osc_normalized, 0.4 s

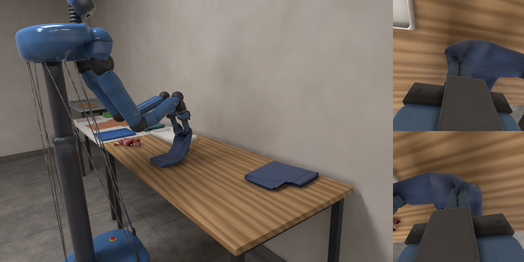R 593 -85 206, 27 7 -96, -6 -99 -9, 6. L 604 95 191, 26 -10 -96, -6 -99 9, 7. Base. Camera -248 -1608 628, 50 83 -24, 85 -52 -5

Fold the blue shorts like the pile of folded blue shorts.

[0.226, -0.026, -0.253, 0.001, 0.092, 0.001, 0.84, 0.227, 0.002, -0.224, -0.001, 0.093, 0.001, 0.91, 0.000, 0.000, 0.000]
